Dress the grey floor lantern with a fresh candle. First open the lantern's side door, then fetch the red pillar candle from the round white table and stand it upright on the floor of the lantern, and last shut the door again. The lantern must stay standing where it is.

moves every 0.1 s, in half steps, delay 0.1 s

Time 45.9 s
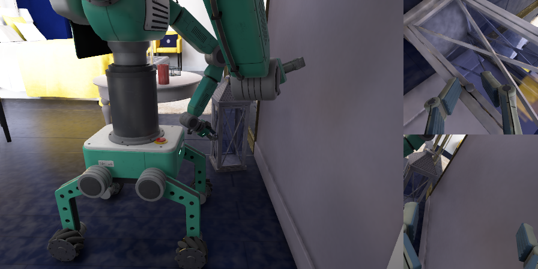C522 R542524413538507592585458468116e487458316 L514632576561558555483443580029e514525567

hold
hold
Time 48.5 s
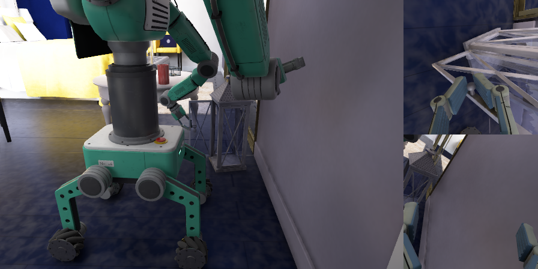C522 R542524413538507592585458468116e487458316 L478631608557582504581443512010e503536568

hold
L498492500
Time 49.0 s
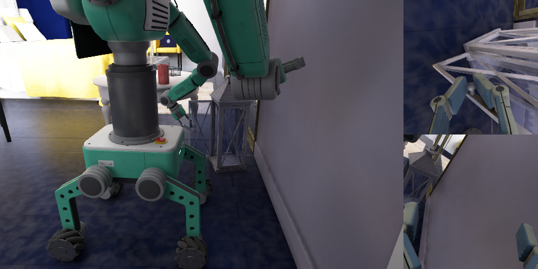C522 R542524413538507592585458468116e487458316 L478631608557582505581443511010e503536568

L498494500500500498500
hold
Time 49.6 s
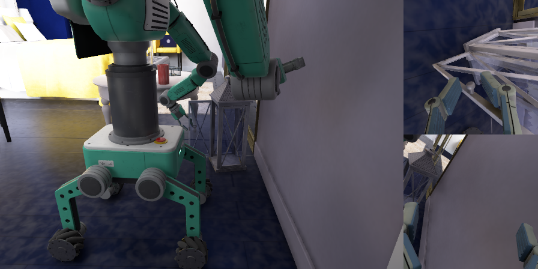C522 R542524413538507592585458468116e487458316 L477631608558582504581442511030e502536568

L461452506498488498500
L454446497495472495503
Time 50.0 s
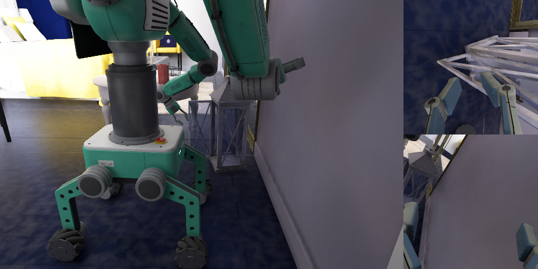C522 R542524413538507592585458468116e487458316 L469621608558581511578441523030e503534571

L466422482489448490500
L478414484486446488500
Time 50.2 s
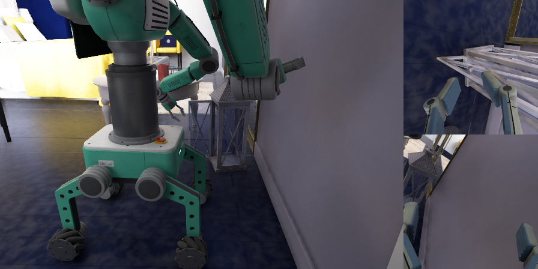C522 R542524413538507592585458468116e487458316 L464614606558579520570440539033e504531575

L491404494484448485500
L498396510482450485500
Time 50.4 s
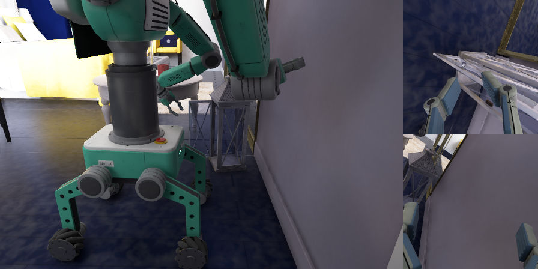C522 R542524413538507592585458468116e487458316 L462604605556578527557440555033e506526580

L502394525482454483506
L500394536483458481500
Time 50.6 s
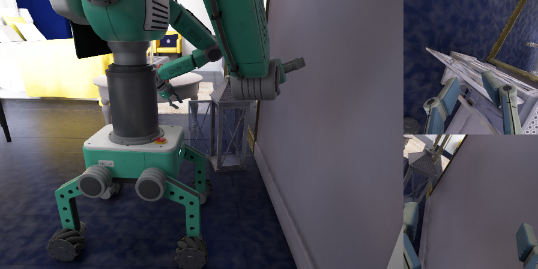C522 R542524413538507592585458468116e487458316 L462593607555577532543441568036e509518585

L495396544483460481511
L490396549483460481500e489396567
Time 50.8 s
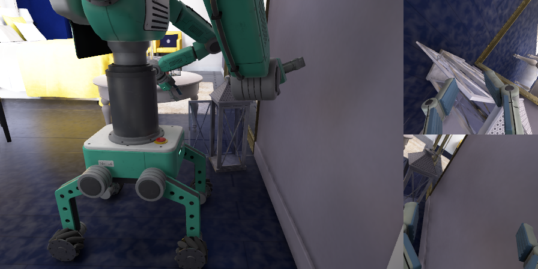C522 R542524413538507592585458468116e487458316 L462582611555576536528443577043e510509592

L487398553483460481512e472376576
L481400554483458479500e469378566
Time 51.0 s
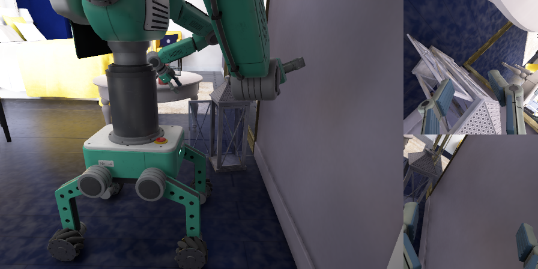C522 R542524413538507592585458468116e487458316 L461571616554575539513447584054e509499598

L480404551483458477514e484408536
L477404553483456477500
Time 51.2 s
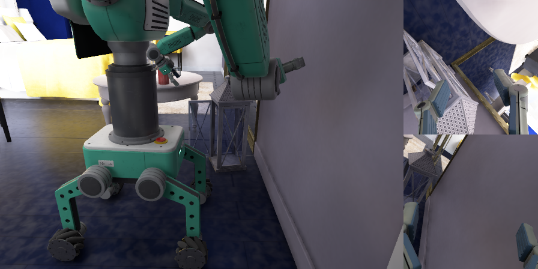C522 R542524413538507592585458468116e487458316 L459561621553573543495452588065e506485606

L475410555484454475513
L469420554486452475500
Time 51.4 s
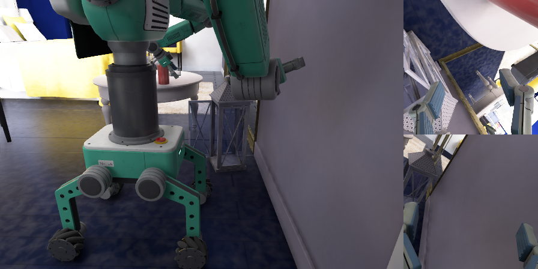C522 R542524413538507592585458468116e487458316 L457551627551572547477459588079e505478607

L464436547486450475512
L457452540486450475500
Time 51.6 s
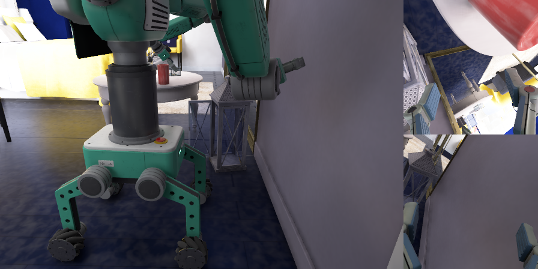C522 R542524413538507592585458468116e487458316 L454544632548571552458467585090e504472608

L449470530487450478511
L442486521487450480500
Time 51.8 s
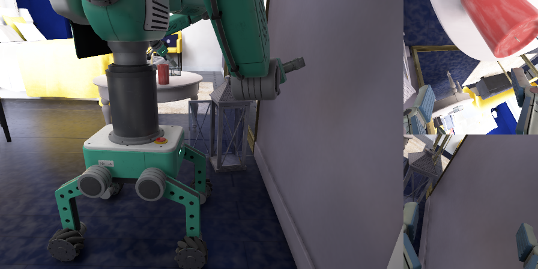C522 R542524413538507592585458468116e487458316 L449540636545570556441476577101e502469610

L442496511487450480504
L443502503489450482500
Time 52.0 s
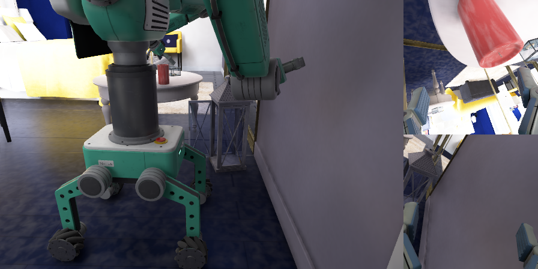C522 R542524413538507592585458468116e487458316 L443539638539570560426485565111e499467612

L448506496490454484500
L457506493492462487500
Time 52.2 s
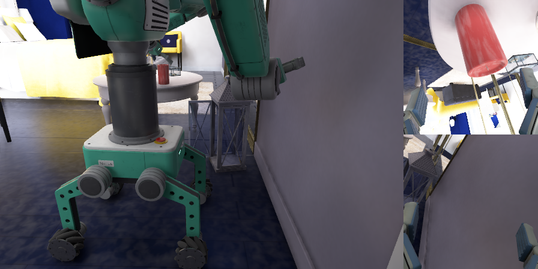C522 R542524413538507592585458468116e487458316 L437540638532570564414493551112e495465614

L469502491493470491500
L479500493495478495500
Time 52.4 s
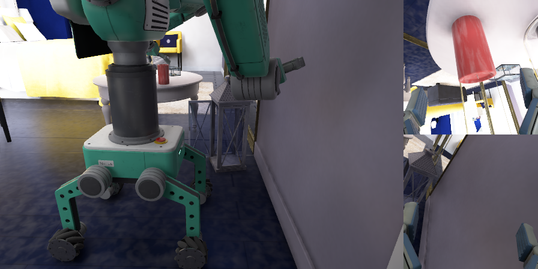C522 R542524413538507592585458468116e487458316 L433541638527570566408498540112e492465616

L487498494498488498500
hold
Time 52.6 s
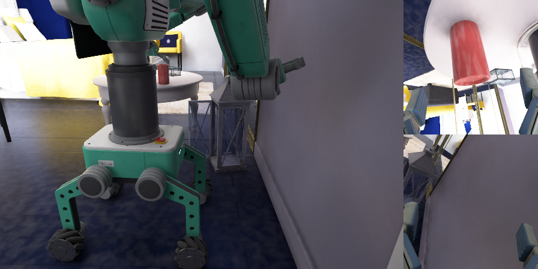C522 R542524413538507592585458468116e487458316 L431541637523571566406500533111e492464616

hold
L500498500500500500500
